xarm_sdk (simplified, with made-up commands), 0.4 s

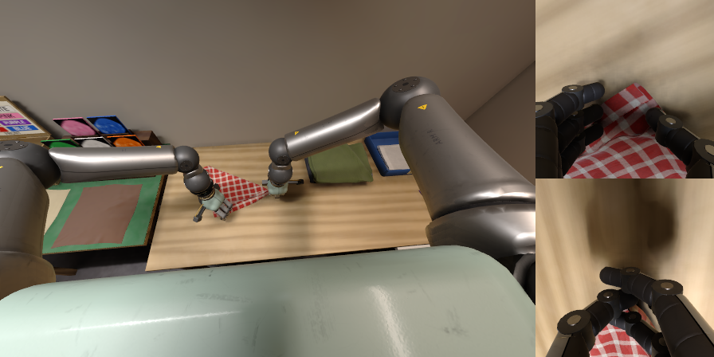R 485 -71 804, 26 -1 -97, -97 0 -26, 0, tips 0 4 140, 23 -12 140, 0 16 152, -23 -13 140. L 417 172 786, -3 -5 -100, 48 87 -6, 41, tips 0 30 145, 23 -28 147, 0 -29 147, -23 -28 146. Base. Head -5 58. Camera 124 -5 1484, 52 -5 -85, -9 -100 0
right.set_servo_cartesian([484.7, -71.3, 804.0, -165.1, -0.3, -90.3])
right.set_gripper_position(0)
right.move_thumb(0.0, 4.5, 140.0)
right.move_index(23.0, -12.5, 140.0)
right.move_middle(0.0, 16.4, 152.2)
right.move_ring(-23.0, -13.0, 139.7)
left.set_servo_cartesian([416.8, 171.9, 786.2, -176.8, -0.1, 151.1])
left.set_gripper_position(277)
left.move_thumb(0.0, 29.9, 144.9)
left.move_index(23.0, -28.0, 146.7)
left.move_middle(0.0, -28.9, 146.8)
left.move_ring(-23.0, -28.2, 146.4)
base.move(0.0, 0.0, 0.0)
head.move(-4.9, 58.1)

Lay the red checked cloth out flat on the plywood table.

right.set_servo_cartesian([484.8, -71.4, 804.0, -165.1, -0.3, -90.3])
right.move_thumb(0.0, 17.5, 130.8)
right.move_index(23.0, -12.6, 140.0)
right.move_middle(0.0, -15.1, 137.9)
right.move_ring(-23.0, -13.2, 139.5)
left.set_servo_cartesian([416.7, 171.7, 781.3, -176.8, -0.1, 151.1])
left.set_gripper_position(274)
left.move_thumb(0.0, 29.8, 145.0)
left.move_index(23.0, -28.4, 146.8)
left.move_middle(0.0, -28.9, 146.2)
left.move_ring(-23.0, -28.6, 146.5)
